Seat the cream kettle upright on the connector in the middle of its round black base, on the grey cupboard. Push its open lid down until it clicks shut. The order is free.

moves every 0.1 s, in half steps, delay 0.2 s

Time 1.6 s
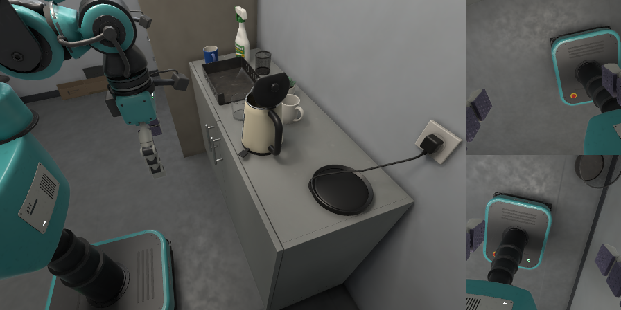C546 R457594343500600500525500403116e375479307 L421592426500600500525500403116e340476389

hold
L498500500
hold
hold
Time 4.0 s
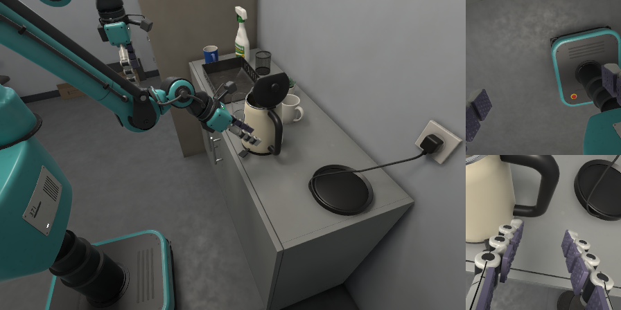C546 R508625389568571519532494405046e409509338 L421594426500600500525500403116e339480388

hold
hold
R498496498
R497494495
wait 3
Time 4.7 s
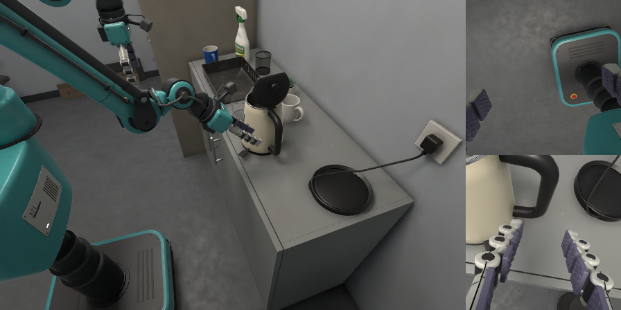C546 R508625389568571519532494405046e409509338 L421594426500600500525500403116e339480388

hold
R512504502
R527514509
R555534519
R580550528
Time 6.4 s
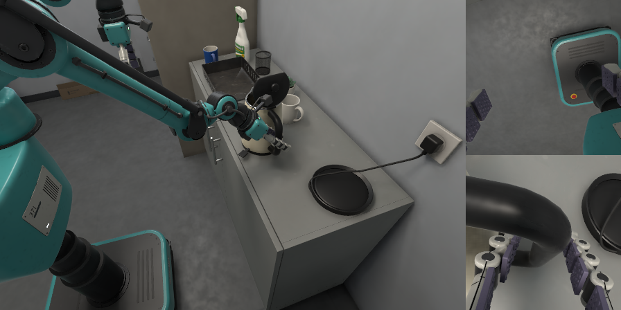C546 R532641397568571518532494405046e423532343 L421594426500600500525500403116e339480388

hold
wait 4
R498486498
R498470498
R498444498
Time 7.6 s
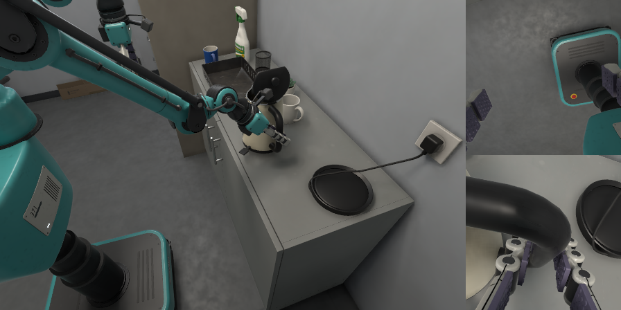C546 R532635397569571516532491406021e421528343 L421594426500600500525500403116e339480388

hold
hold
hold
R494492497508500502500
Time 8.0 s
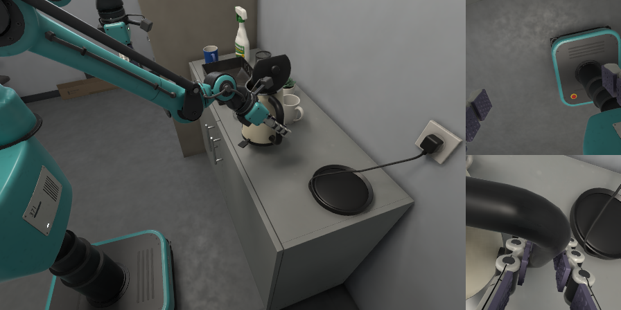C546 R532628397569571517532491406021e419523341 L421594426500600500525500403116e339480388

R494492497510500502500
hold
hold
R496492497507500503500
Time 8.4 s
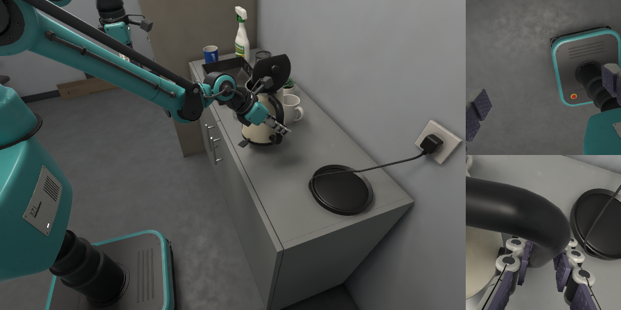C546 R532628397569571517532492405021e419523341 L421594426500600500525500403116e339480388

hold
hold
hold
R504490491
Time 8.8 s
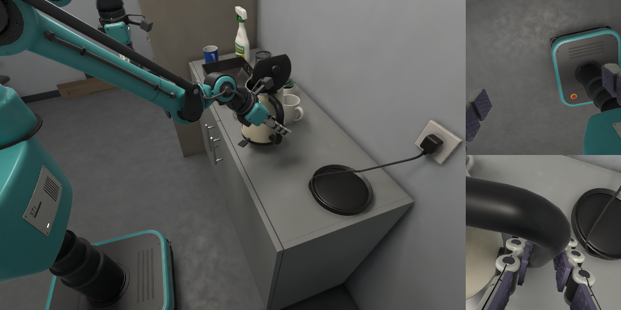C546 R532628397568571518532494405021e419523341 L421594426500600500525500403116e339480388

R512488478
R527486456506502501500
R537484434508504502500
R549482408508508502500
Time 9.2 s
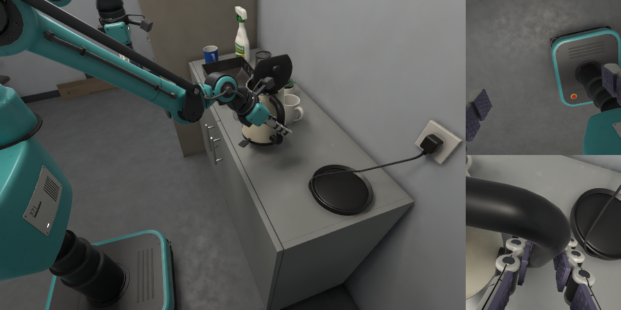C546 R533628396568571518532494405021e420523340 L421594426500600500525500403116e339480388

R554480388506512501500
R555482374506516501500
R552482369506518501500
R548484369506520501500
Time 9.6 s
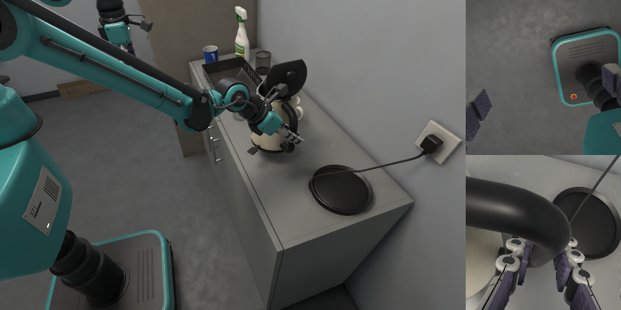C546 R541626383569571516528495404021e423522334 L421594426500600500525500403116e339480388

R546486368506522501500
R544490368506524501500
R542494368506524501500
R542498368506522501500
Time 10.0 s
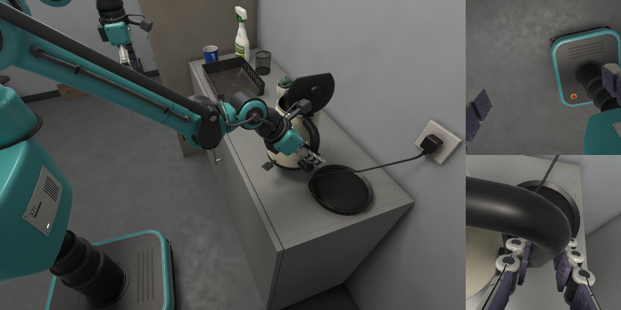C546 R549625364570571510519495402021e426521325 L421594426500600500525500403116e339480388

R541502372506520501500
R539508381506516501500
R539512393506514501500
R540516412
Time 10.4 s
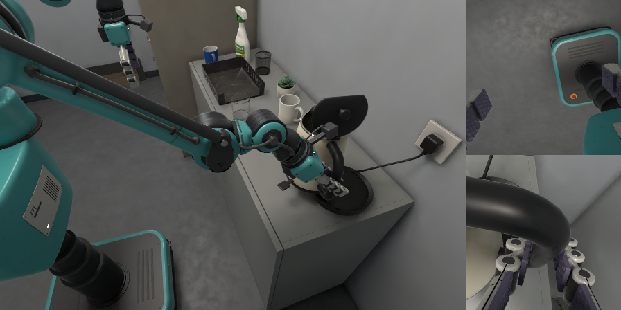C546 R557625341571571501506495400021e430523318 L421594426500600500525500403116e339480388

R540518430506506501500
R543522457
R546520482506502499500
R544516506
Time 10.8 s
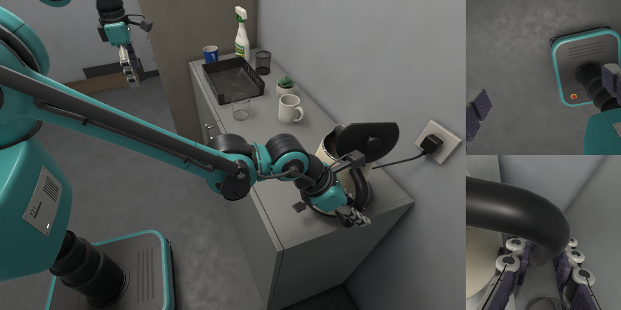C546 R565629322570572496498495400021e434529311 L421594426500600500525500403116e338480388

R537508521
R524502533
R513496537
R507492538
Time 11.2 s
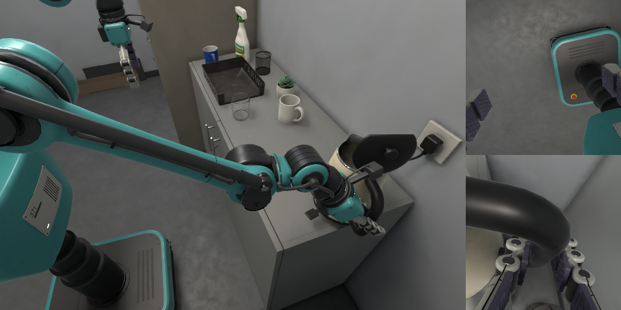C546 R573634320570572495497496400021e438538311 L421594426500600500525500403116e338480388

R505490536
R504492533
R504492531
R503492529509500498500
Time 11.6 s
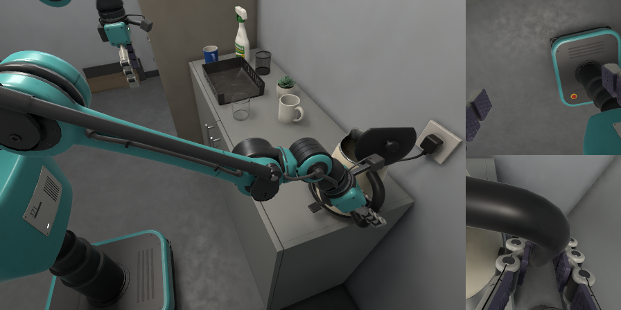C546 R576634327570571495497495400021e439542314 L421594426500600500525500403116e338480388

R501490527
R500490518
hold
hold
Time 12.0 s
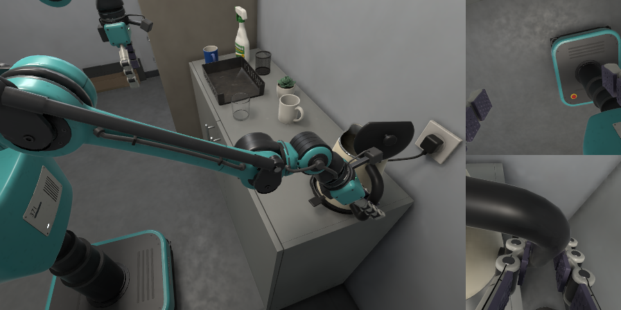C546 R577635331570571495497496400021e439544316 L421594426500600500525500403116e338480388

hold
hold
hold
R494490501
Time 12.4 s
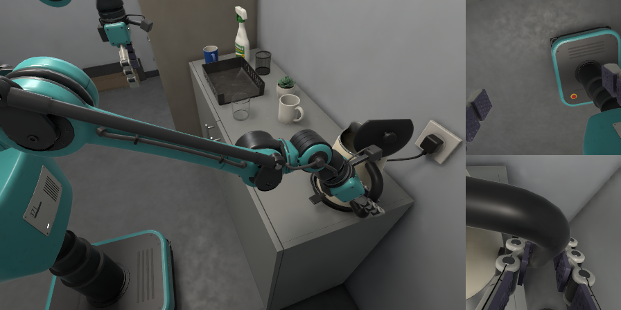C546 R578634333570571495497496400021e439545316 L421594426500600500525500403116e338480388

hold
R493490503
hold
hold
hold
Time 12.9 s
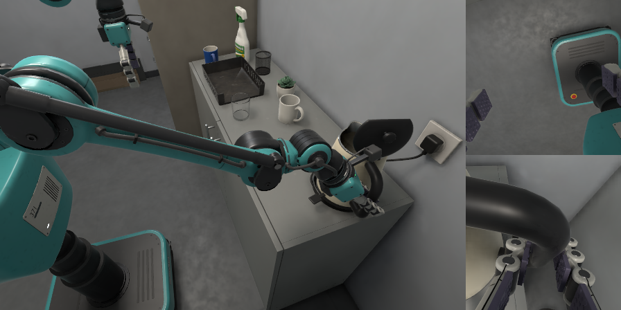C546 R578634333570571495497496400021e439545316 L421594426500600500525500403116e338480388

R497492506506502501500
R498492510506504501500
R497492516504506501500
R495490517504510499500
R493490517506510499500
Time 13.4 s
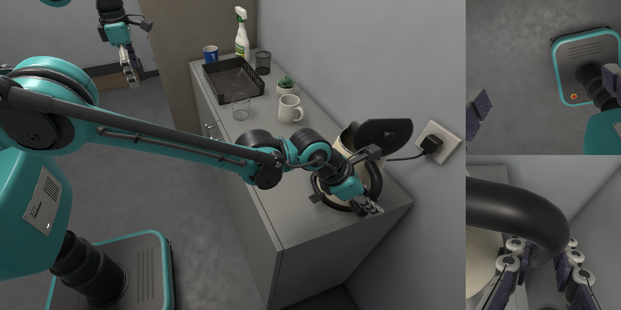C546 R578634333570571494496496400021e439545317 L421594426500600500525500403116e338480388

R491490515506512499500
R489492512506512499500
R489492512506512499500
R491492515506512499500
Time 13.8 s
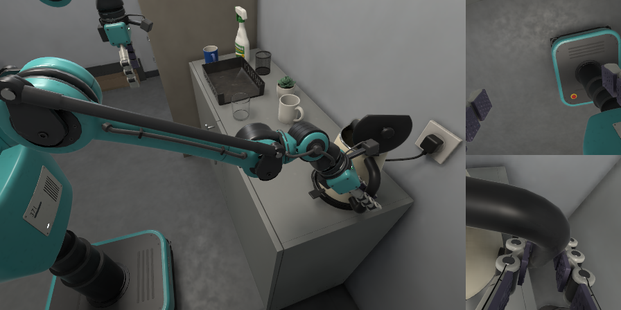C546 R577634336570571490490495401021e439547319 L421594426500600500525500403116e338480388

R493492517506512501500
R496496520506510501500
R499502518506508499500
R499508514
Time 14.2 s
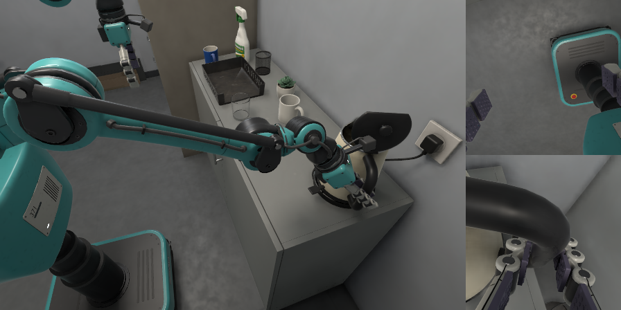C546 R576634338569571485483495402021e439548322 L421594426500600500525500403116e338480388

R498510508
R495506503
hold
hold
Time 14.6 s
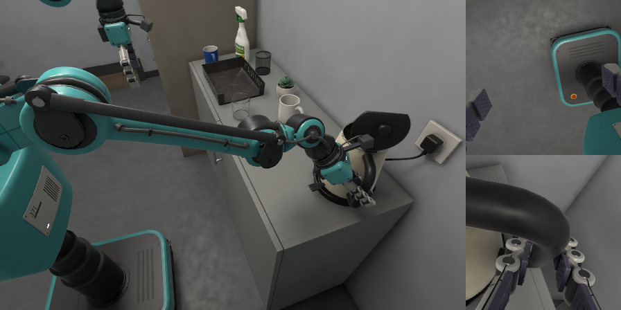C546 R577637341568571482479495402021e439552324 L421594426500600500525500403116e338480388

R498496500502500500500
hold
hold
hold
